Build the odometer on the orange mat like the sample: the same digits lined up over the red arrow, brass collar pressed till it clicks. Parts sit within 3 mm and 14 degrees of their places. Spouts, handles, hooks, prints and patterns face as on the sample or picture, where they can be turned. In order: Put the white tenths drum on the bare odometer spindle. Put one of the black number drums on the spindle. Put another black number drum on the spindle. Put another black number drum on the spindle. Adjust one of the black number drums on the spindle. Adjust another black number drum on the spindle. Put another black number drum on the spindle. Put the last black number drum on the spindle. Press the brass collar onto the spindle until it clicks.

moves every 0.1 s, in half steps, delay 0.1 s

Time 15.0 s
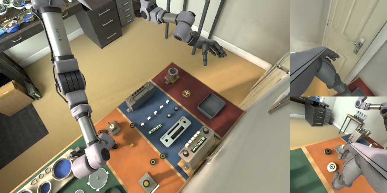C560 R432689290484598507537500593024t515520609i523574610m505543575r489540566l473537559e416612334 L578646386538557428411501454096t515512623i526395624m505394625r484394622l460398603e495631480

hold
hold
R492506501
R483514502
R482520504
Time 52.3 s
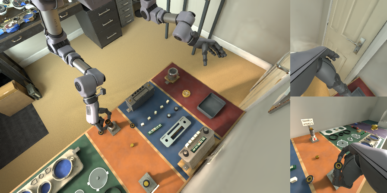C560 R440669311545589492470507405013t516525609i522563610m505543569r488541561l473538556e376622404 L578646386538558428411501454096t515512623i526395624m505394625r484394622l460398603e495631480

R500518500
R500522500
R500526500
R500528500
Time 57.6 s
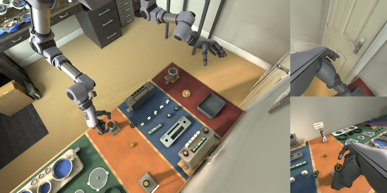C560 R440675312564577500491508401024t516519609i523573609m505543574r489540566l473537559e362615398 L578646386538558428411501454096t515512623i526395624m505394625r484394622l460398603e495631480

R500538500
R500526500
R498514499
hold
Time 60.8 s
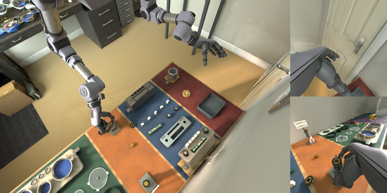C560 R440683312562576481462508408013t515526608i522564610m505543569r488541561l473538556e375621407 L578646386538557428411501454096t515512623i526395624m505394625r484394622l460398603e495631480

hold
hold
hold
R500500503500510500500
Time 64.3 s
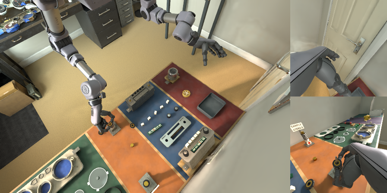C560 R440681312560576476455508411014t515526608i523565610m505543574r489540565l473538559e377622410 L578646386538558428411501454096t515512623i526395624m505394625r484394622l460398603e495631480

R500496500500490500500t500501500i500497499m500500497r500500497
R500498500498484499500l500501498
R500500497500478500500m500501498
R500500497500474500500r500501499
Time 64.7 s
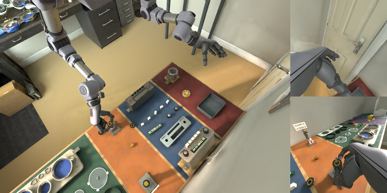C560 R440680312561577481461508408013t516526608i522564609m505543570r489540562l473538556e374621408 L578646386538558428411501454096t515512623i526395624m505394625r484394622l460398603e495631480

R500500497500472500500
R498500499500474500500
R500500500500480500500
R500500500500484500500
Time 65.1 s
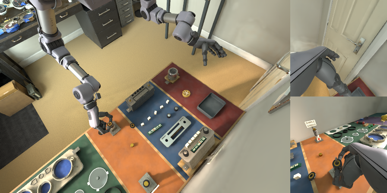C560 R440680312564577493480508402013t516526608i522564609m505544569r488541561l473539556e368619402 L578646386538558428411501454096t515512623i526395624m505394625r484394622l460398603e495631480

R500500500500490500500
R500502500
R500504500500498500500
R500504500
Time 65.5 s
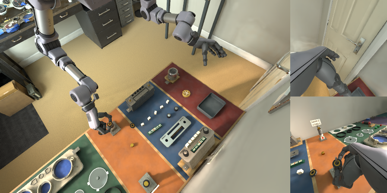C560 R440680312564576498488508401013t516526608i522564609m505544569r488541561l473539556e366618400 L578646386538558428411501454096t515512623i526395624m505394625r484394622l460398603e495631480

hold
hold
hold
hold
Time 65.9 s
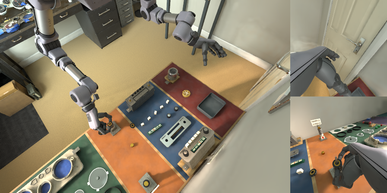C560 R440681312564577499488508401013t516526608i522564609m505544569r488541561l473539556e366618400 L578646386538558428411501454096t515512623i526395624m505394625r484394622l460398603e495631480

R502502501i500499500
Rt500501500i500499500
R500502500t500499500i500501500
hold
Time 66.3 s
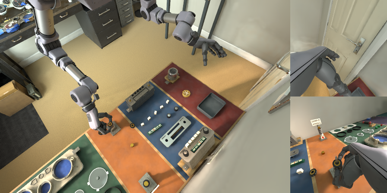C560 R440681312564577498488508401014t516526608i522565610m505544569r488541561l473539556e366618400 L578646386538558428411501454096t515512623i526395624m505394625r484394622l460398603e495631480

Rt500498500i500501500
R499500502t500498500i500501500
R496492502t500495500i500505500
R490486500t500494501i501508500m500500502r500499502l500499502
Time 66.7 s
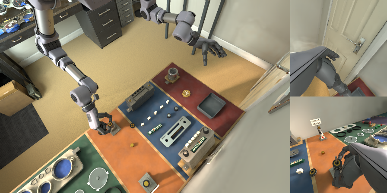C560 R440681312564576499488508401017t516524608i523566610m505544569r488541561l473539556e366618400 L578646386538558428411501454096t515512623i526395624m505394625r484394622l460398603e495631480

R473496500501502506500t500496500m500499504r500499504l500499503
R457510498499504512500m500499504r500499504
R449524494500506517500i500501500m500500503r500500503l500500502
R450530490500506520500m500500502r500500502
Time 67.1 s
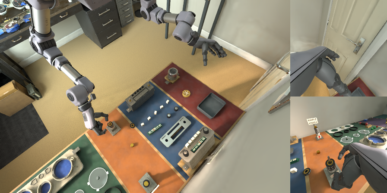C560 R433681312560580497486507401025t515519608i523574610m505543573r489540564l473538558e362615399 L578646386538558428411501454096t515512623i526395624m505394625r484394622l460398603e495631480

R447530480500506520500
R445526476500506520500
R458522479500504513500
R476522485
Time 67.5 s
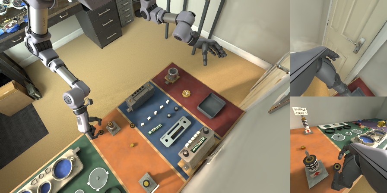C560 R421688308548588495481505402025t515519608i523574610m505543574r489540566l473538559e359613395 L578646386538558428411501454096t515512623i526395624m505394625r484394622l460398603e495631480

R492514494499502502500
hold
R502502501
hold
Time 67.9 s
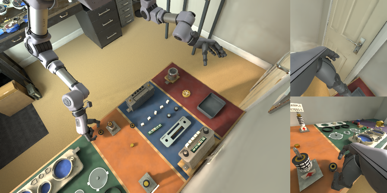C560 R419690306547588494480505402025t515519608i523574610m505543574r489540566l473538559e359613393 L578646386538558428411501454096t515512623i526395624m505394625r484394622l460398603e495631480

hold
hold
R508504499
R517508498
R518512499
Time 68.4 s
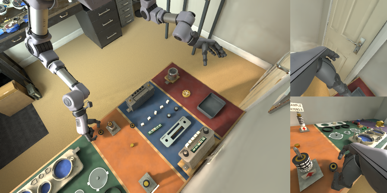C560 R420691306546588494480504402025t515519608i523574610m505543574r489540566l473538559e360614394 L578646386538558428411501454096t515512623i526395624m505394625r484394622l460398603e495631480

R515514496
R508514499
R506510499
R503506500
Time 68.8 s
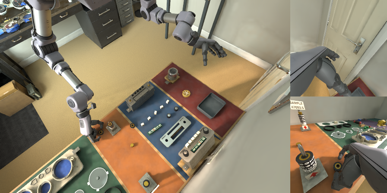C560 R423693306547588494480505402025t515519608i523574610m505543574r489540566l473538559e364617394 L578646386538557428411501454096t515512623i526395624m505394625r484394622l460398603e495631480

hold
hold
R499502502t500504501i500496500
R499504502t500506501i500495500
Ri500495500
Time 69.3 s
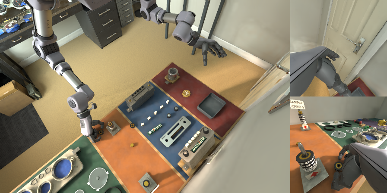C560 R424694306547588494480505402024t516519608i523573610m505543574r489540566l473538559e365618395 L578646386538558428411501454096t515512623i526395624m505394625r484394622l460398603e495631480

Ri499495500
Ri500495500
Rt499502500i500495500
R498504499500500500500t499502500i500495500
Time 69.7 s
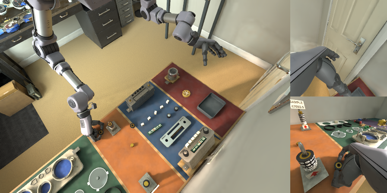C560 R424694306547588495480505402017t517523608i523566610m505543574r489540566l473538559e365618395 L578646386538558428411501454096t515512623i526395624m505394625r484394622l460398603e495631480

R498502499t499503500i500495500
R500490500t499500500i500499499
R500476500t499501500i500499499m500500498r500500498l500500499
R501452498500496500500t500503499i500497498m500500497r500500497l500500498
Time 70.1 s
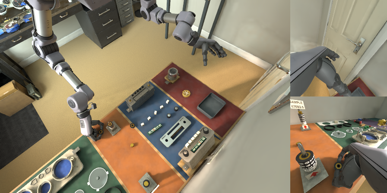C560 R424693306547588495480505402014t516524609i522563610m505543574r489540566l473538559e364617394 L578646386538558428411501454096t515512623i526395624m505394625r484394622l460398603e495631480

R501432498500490500500m500500497
R504416501500478500500m500500497r500500497l500500498
R508414503500468500500r500501498l500500498
R518424506500466500500m500500498l500501498
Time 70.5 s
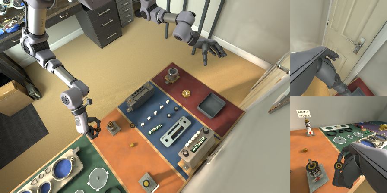C560 R424680306547588499488505401013t515525608i522563610m505543571r489540563l473538557e354609390 L578646386538558428411501454096t515512623i526395624m505394625r484394622l460398603e495631480

R527438510501468498500
R542456514501472498500
R552470514500474500500
R554486515500480500500
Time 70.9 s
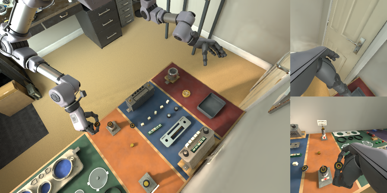C560 R429666308546588510511505401013t515526608i522563610m505543569r489541561l473539555e345598379 L578646386538557428411501454096t515512623i526395624m505394625r484394622l460398603e495631480

R549496514501486498500
R532510511501492498500
R515518506
R505516504
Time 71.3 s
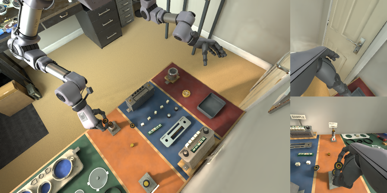C560 R439665311545588515522505403013t515526608i522563610m505543569r489541561l473539555e352607382 L578646386538557428411501454096t515512623i526395624m505394625r484394622l460398603e495631480

hold
hold
hold
hold
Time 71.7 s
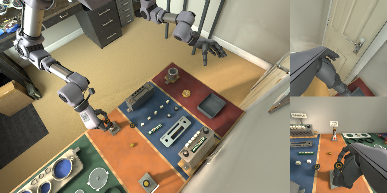C560 R440667312545588515522505403013t515526608i522563610m505543569r489541561l473539555e354609384 L578646386538558428411501454096t515512623i526395624m505394625r484394622l460398603e495631480

R500504500502502501500
R500506500502504501500
R503506500502504501500
R503506500503506502500
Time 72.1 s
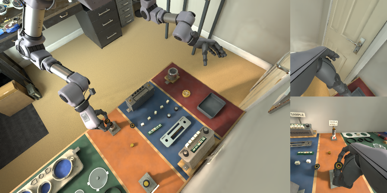C560 R440668312545588515521506402013t515526608i522563610m505543569r489541561l473539555e355610385 L578646386538558428411501454096t515512623i526395624m505394625r484394622l460398603e495631480

R501506498
R501508498
R500510500
R502512501
